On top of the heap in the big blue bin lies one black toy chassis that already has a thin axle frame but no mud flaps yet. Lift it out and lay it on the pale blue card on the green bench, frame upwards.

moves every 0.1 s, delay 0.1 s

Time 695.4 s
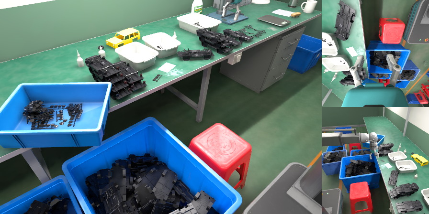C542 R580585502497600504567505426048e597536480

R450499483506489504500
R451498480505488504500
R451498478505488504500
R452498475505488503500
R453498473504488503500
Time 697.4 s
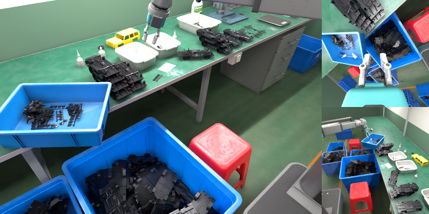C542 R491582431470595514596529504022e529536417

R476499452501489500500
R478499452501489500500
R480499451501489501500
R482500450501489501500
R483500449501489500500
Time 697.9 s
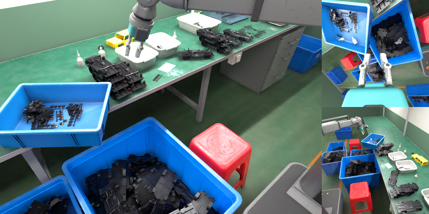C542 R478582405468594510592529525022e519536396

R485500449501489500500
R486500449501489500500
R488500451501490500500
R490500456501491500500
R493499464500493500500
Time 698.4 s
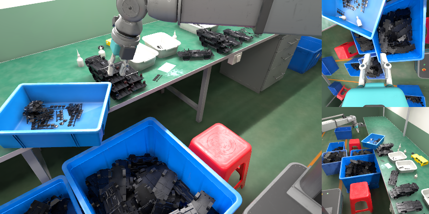C542 R470582378466594506586528543022e512536373

R495499473500494500500
R498500484
hold
R500500500
hold
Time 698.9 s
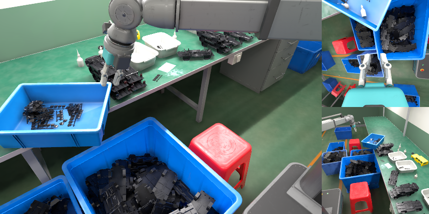C542 R469582368466594504583528549022e510536364

hold
R500501500
R500503500
R500507500e500507500
R500510500e500510500
R500513500e500513500
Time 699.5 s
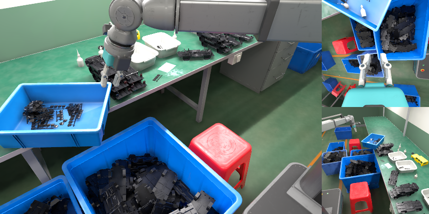C542 R469583368466594504583528549022e510537364

R500516500e500516500
R500519500e500519500
R500523500e499521500
R500525500e498522500
R500528500e498522500
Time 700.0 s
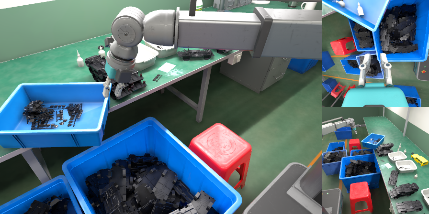C542 R469593368466594504583528549022e510547364

R500527500e498522500
R500527500e499522500
R500527500e500522500
R500528500e499522500
R500527500e500522500
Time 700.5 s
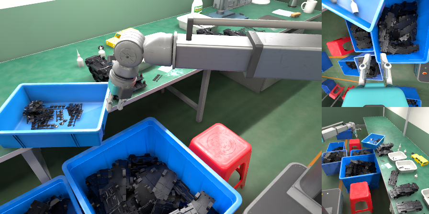C542 R468605368467594504583527549022e509559364

R500527500e500522500
R500527500e500522500
R500527500e500522500
R501527500e500522500
R501527500e500522500
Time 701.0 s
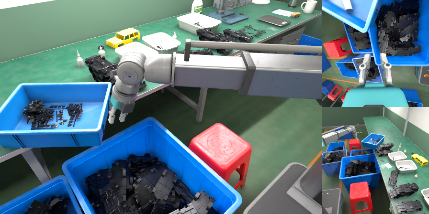C542 R468617368467594504583527549022e509572364

R500527500e499522500
R499528500e498522500
R500528500e499522500
R500527500e500522500
R500527500e500522500
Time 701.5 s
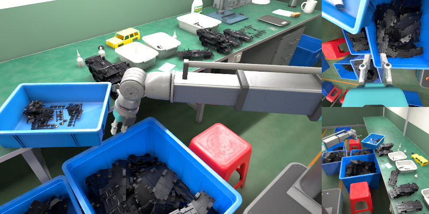C542 R468629368467594504583527549022e509584364

R500528500e500522500
R500528500e500522500
R500528500e500522500
R500528500e500522500
R500528500e500522500
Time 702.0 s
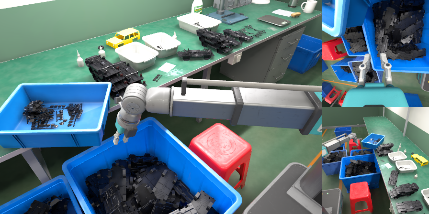C542 R468643368467594504583527549022e509597364

R500527500e500522500
R500528500e500522500
R501527500e500522500
R500527500e500522500
R500527500e500522500
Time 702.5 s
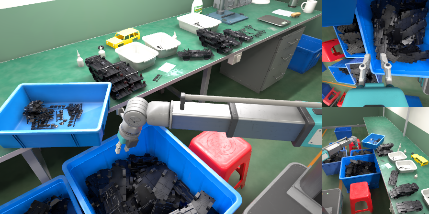C542 R469655368467594504583527549022e509609364

R500528500e499522500
R500528500e499522500
R500527500e499522500
R500527500e500522500
R500526500e500522500
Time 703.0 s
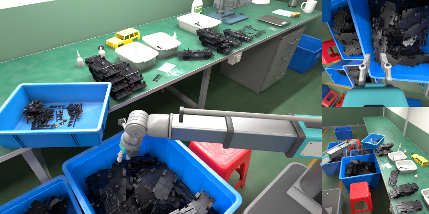C542 R468668368467594504583527549022e509622364

R500525500e501522500
R500522500e502522500
R500518500e502519500
R500513500e501513500
R501507500e500508500
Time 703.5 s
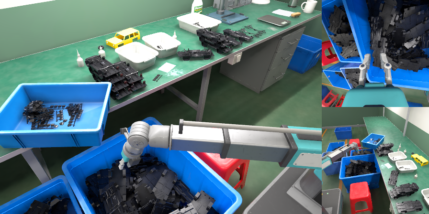C542 R468680368466594504583528549022e510634364

R501504500e500504500
hold
hold
hold
hold
R500504500e499504500
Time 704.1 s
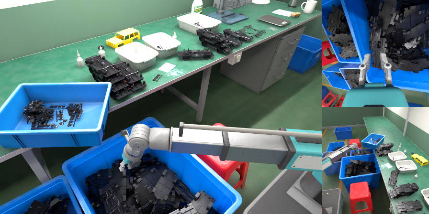C542 R469682368466594504583528549022e510636364

R500510500e499510500
R499516500e499516500
R500521500e498519500
R500526500e498522500
R500529500e497522500
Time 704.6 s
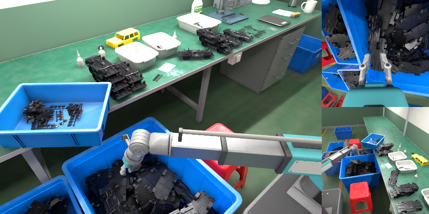C542 R469688368466594504583528549022e510642364

R500528500e498522500
R500528500e499522500
R500527500e500522500
R500528500e499522500
R500527500e500522500
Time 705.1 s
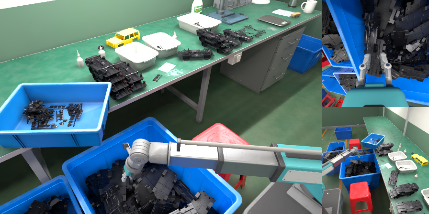C542 R469702368467594504583527549022e509655364

R500528500e499522500
R500528500e499522500
R500527500e500522500
R500527500e500522500
R500528500e500522500
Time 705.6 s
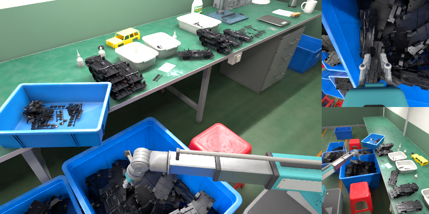C542 R469715368467594504583527549022e509667364

R500526500e500522500
R500522500e502522500
R500515500e502516500
hold
hold
